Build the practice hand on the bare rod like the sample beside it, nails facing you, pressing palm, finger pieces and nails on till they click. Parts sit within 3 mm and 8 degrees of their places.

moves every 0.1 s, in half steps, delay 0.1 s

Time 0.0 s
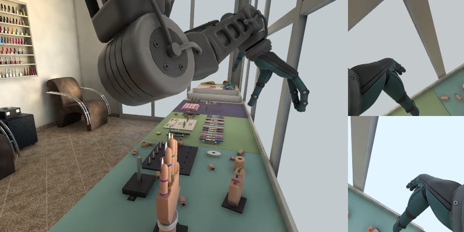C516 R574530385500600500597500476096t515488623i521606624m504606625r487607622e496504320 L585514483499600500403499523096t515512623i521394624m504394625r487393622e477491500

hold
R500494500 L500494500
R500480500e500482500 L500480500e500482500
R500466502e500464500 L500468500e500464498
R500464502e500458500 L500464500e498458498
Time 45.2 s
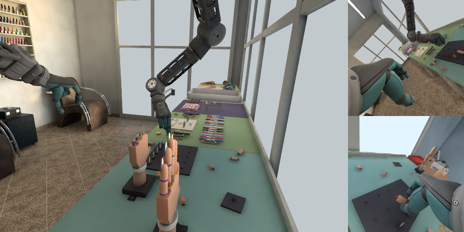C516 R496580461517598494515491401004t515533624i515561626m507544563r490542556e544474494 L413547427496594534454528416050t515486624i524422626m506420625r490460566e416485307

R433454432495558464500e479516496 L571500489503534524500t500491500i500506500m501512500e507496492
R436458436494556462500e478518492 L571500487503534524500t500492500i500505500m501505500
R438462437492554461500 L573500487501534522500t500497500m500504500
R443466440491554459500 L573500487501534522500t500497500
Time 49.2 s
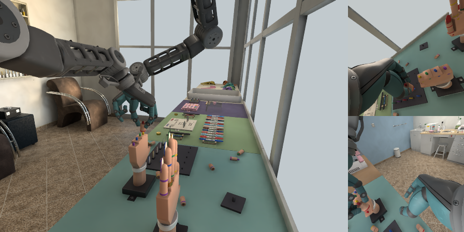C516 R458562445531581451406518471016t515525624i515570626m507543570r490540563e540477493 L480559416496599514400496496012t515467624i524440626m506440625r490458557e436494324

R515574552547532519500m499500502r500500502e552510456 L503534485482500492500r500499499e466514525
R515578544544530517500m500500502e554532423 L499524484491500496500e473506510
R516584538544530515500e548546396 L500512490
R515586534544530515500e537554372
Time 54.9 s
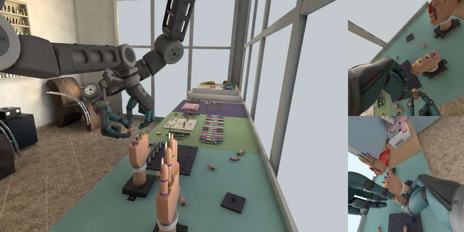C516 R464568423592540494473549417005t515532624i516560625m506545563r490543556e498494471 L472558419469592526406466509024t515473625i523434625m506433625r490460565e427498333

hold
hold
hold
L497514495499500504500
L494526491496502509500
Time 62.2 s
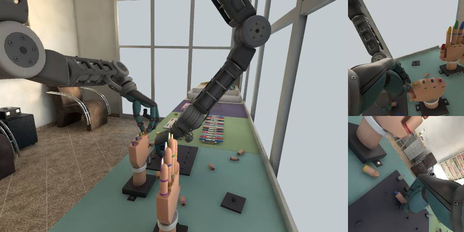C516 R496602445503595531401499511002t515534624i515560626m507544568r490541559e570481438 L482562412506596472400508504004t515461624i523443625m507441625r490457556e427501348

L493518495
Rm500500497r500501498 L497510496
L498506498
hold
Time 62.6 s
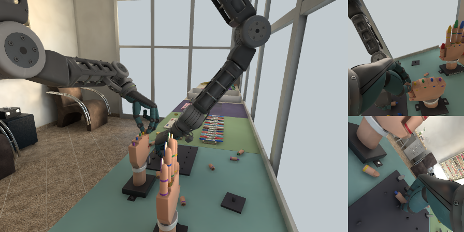C516 R497602445503595531401499511002t515534624i515560626m507544565r490542557e570481438 L482562412506596472400507504004t515460624i524442625m507441625r490457556e427501348

hold
L498504498t501487495i498507498m499507497
L500502498t500499500i500501500m500501500
L500500498t500502500i500498500m500498500
L498498498t500504500i500496500m500496500
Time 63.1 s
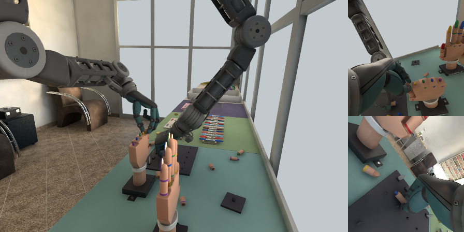C516 R497602445503595531401499512002t515534624i515560626m507544563r490542556e570481438 L482561412506596472400507504006t515462624i524441626m507440626r490457556e427502348

L498498498t500504500i500496500m500495500
L500496500t500503500
Lt500503500
Lt500503500m500501500r500502504
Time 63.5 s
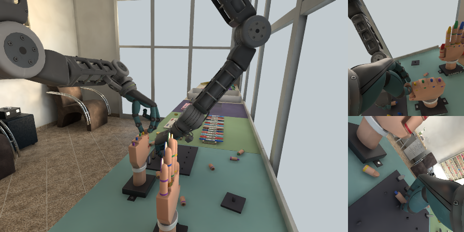C516 R497602445503595531401499512002t515534624i515560626m507544563r490542556e570481438 L482561412505596471400507504014t515466624i525437626m507435626r490457556e427501348

Rt504513496m500501499r500501500 Lt500496501i499506500m499506500r500503510
Lt500496501
Lt500495500i499507499m499506499
Lt500494499i500502499m500501499
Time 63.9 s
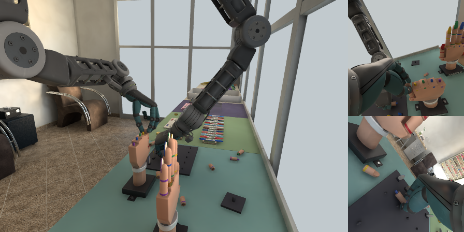C516 R497602445503595531401499512003t516534625i515560626m507545563r490543556e570481438 L482561412505596471400507504009t515464625i524441626m506439626r490460565e427501348

Lt500494499
Lt501495498i499504499m500504498
Lt501487495i498510497m499509496r500500498
Lt502479491i497514495m499514494r500500497
Lt503477490i497514495
Rt501513496 Lr500500497
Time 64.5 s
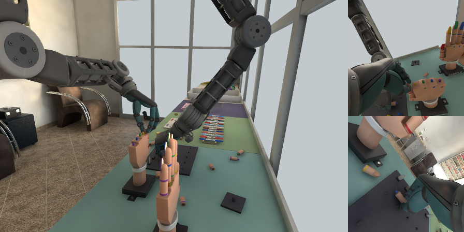C516 R497602445503595531401499512003t516534625i515560626m507545563r490543556e570481438 L482561412505596471400507504004t515461624i524443626m506441625r490460564e427501348

Lr500500497
Lt502485494i498509496m500509496
Lr500499497
hold
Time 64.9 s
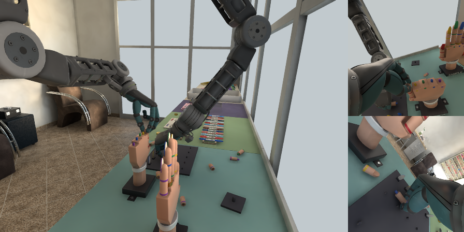C516 R497602445503595531401499512003t516534624i515560626m507545563r490543556e570481438 L482561412506596471400507504003t515460624i524443626m506441625r490460561e427501348

Lt503482493i498510496m499510496r500499497
Lt503479491i497512496m499512495r500499497
L498506498501498504500t503478490i497512495
L497512496504496507500m499512494r500499499
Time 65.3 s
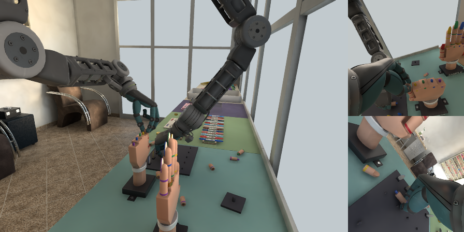C516 R497602445503595531401499512003t516534624i515560626m507545563r490543556e570481438 L482561412505596472400507504003t515460624i524443626m506441625r490458557e427501348

L493520495502496508500i498513495r500499499
L491526494
L489526494
L491524494
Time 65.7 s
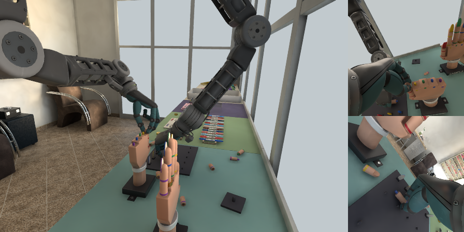C516 R497602445503595531401499512003t516534624i515560626m507545563r490543556e570481438 L482561412504596473400504501003t516459623i525442626m505440625r490457556e427501347

L495516497
L500508498
L500506498500500502500
hold
hold
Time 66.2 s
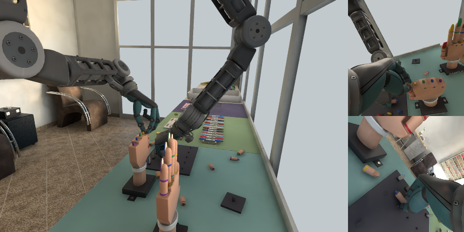C516 R497602445503595531401499512003t516534624i515560626m507545563r490543556e570481438 L482561412503596473400504501002t516459623i525443626m505441625r490457556e427501347

R506478499497500507500 Lt501489496i498507498m500506498
R505450497491500516500 L500504498t500501500i500501500m500501500
R500430490482498530500t501509497i502489496e535458570 Lt500502500i500498500m500498500
R494424481474498540500e525458599 L498502498t500499500i500500499m500499500
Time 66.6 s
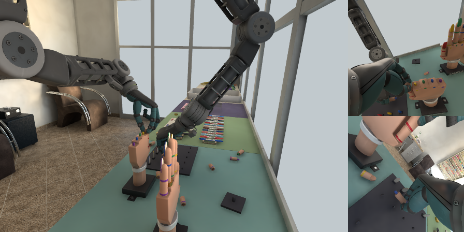C516 R497595444495596527401491512003t516534625i516559626m507545563r490543556e573478441 L482561412503596473400503501005t515461623i526442626m505440626r490457556e427501347

R492420473462498543500t501511496i501488496 L498486498504500499500t500501500i500498500m500498500
R488418464449498539500t502514496 L500466498509496496500t500503500i500497500m500496500
R483416459441500531500t503515495i502488496 L498456498522490487500t500509500i499493499m500493499r500502504
R481416457437502521500i502486495 L496458499534486479500t500509501i498495500m501497500r500501505e486482425
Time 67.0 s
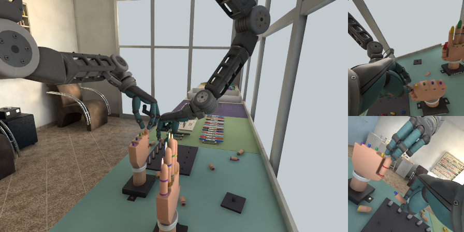C516 R494577436466594496407467517003t515533624i516559626m507545563r490543556e577469462 L482556412506597478400506499010t515462623i526439626m505437626r490457556e426501344

R478420453437508511500 L494464499543482473500r500500507e486476411
R479426457439510502500t501514496 L496466503547480472500r500501506e484470411
R482436463451510498500 L495468505547480472500t500502500r500501505e481468420
R486450472464510495500 L495470507546482474500e482468432
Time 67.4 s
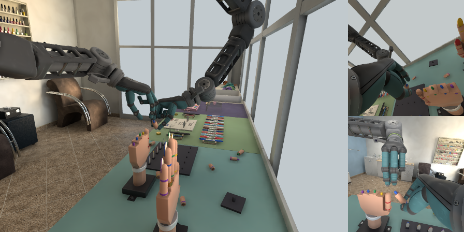C516 R489559425459581458411473536003t516533624i516559626m507545563r490543556e576462474 L481548414526596513404527491021t515470624i524434626m506434626r490459564e422496327

R492470483479508496500t502512496i502488496 L495474505537486480500r500501502e485474450
R497490495t502511497i501490497 L495478505527488484500
Rt502508498i501494498 L497486505516492490500
Rm500500502r500499501
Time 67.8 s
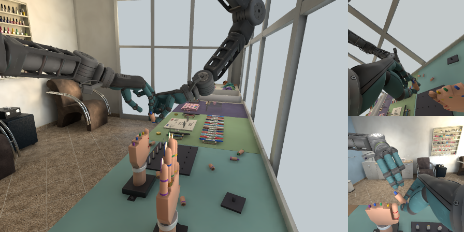C516 R488554422459576450412481543004t515533624i516559626m507545563r490543556e577459476 L481542416536585539410542490022t515471624i524434626m506435626r490460566e419490315

Rm500499502r500499502 L502500500
Rm500499503
hold
hold
L511510492506496507500
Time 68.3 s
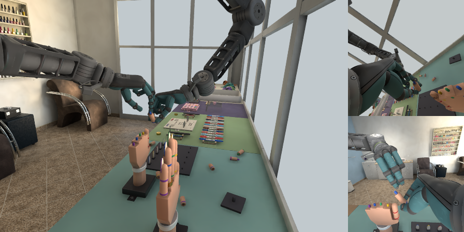C516 R488554422459576450412481543003t516533625i516560626m507544566r490542558e577459476 L481542416536584540410543490022t515471624i524434626m506435626r490460566e419490314

L521518485511492514500
L526526486511490514500
L520530498511492512500t500496501i500507500m500506500
L513522501506496507500t500496501
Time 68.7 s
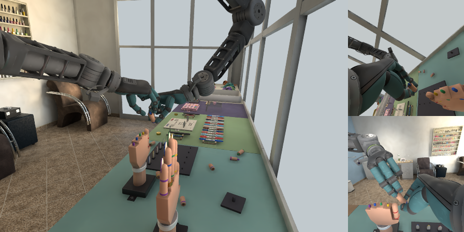C516 R488554422459576450412481543003t516533625i516560626m507544566r490542558e577459476 L484547414526584547408536487022t515471624i524435626m506435626r490460566e422488311

L504510501t500495500i500507500m500506500
Lt500493499i500507499m500506499
L500500502t500497499i500507499m500506499
Lt500495499i499503499m500502499
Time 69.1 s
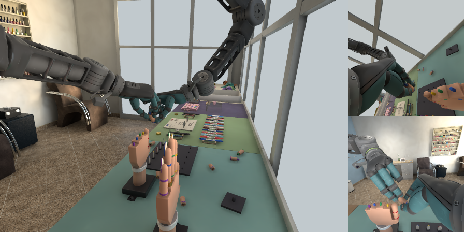C516 R488554422459576450412480543003t516533625i516560626m507544566r490542558e577459476 L485549415524584549407534487010t515467625i524443626m506442626r490460566e424488311

Lt501490497i499503498m500503498r500499498
Rt501506499i501494499r500500501 Lt501484495i498505498m500504497r500500497
R500498500t500502500i500498500r500500501 Lm500505497
Rt500499500i500501500r500500499 Li498507498m500506498r500500497
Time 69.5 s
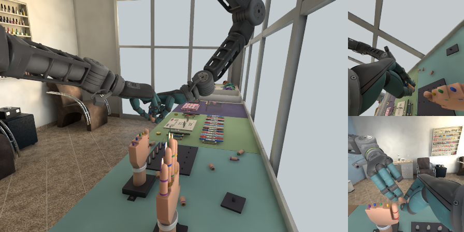C516 R488554422458576450412480543004t516533625i516560626m507544566r490542558e577459476 L485549415524584549407534487009t515466624i524443626m506442625r490460564e424488311

R502498502t500497500i499503500r500500499 Lt501487496m499507497r500500497
R503494504t500495499i499505499 L499498496
R511478514t500493499i499509499m500500502r500499504 L493482485493502506500r500500497
R517466531502498498500t500495499i500506499m499501504r500499505 L487466468482506512500e510484478
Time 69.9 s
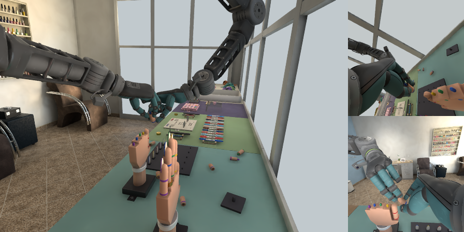C516 R488552422458576450412480543009t515529625i515563626m507544566r490542558e577458476 L485548414524584548407534487008t515466624i523443626m506442625r490460561e424487310

R497476556513486493500m499501504r500498506 L483470448467514519500t501489497m500505498r500499497e516486480
R472492571522476487500m500501504r500499505 L476482435456518525500t501490497i499506498r500499497e517494492
R463504557520478490500i500499500m500500502 L478494452462512522500t501489497
R468514533513486493500m500500502 L488504470475508515500t501487496i499507497m500506497r500499498
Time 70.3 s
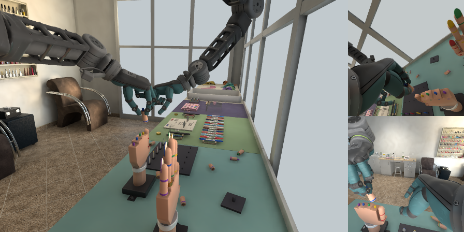C516 R486549435469583454407482531016t515525624i515569625m506545571r490540565e577450483 L481543402514596524402516490009t515466624i524443626m506442625r490459557e427485307

R472520522509490494500m500500502 L494508479482506510500t501489497i499506498m500505498r500498499
R472520522509492496500 L494508481484506510500t501491497i499505498
R474518522507492496500t500500501e492522493 L494508483484506510500m500504498
R472518522507492496500m500499501e472520522 L494510483484506510500
